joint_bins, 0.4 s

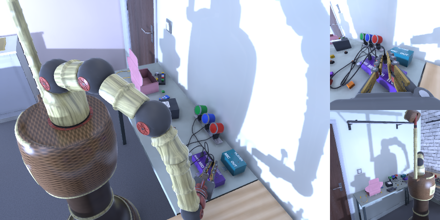R joints 64 71 27 64 81 83 17, 525 -386 91, 83 53 -17, 54 -84 0, 12. Torso joints 412. Base. Camera -27 -862 992, 40 66 -63, 86 -52 1

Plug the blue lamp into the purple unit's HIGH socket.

128 132 127 125 128 128 128 0 128 128 128 128
